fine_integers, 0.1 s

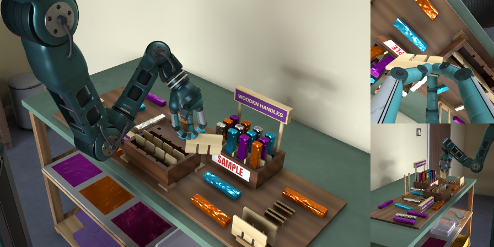R 412 133 193, 15 -4 -99, -68 72 -13, 2, tips 0 -7 151, 6 4 152, -12 7 152. Base. Camera 141 -757 834, 23 81 -55, 97 -26 2
41208,13303,19294,-11176,28041,-1424,217,0,-727,15132,610,352,15174,-1198,692,15226,0,0,0

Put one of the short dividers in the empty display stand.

36880,17561,19691,-14368,26223,-1267,0,-100,182,14630,-893,50,14373,702,-408,14026,14,-1,1
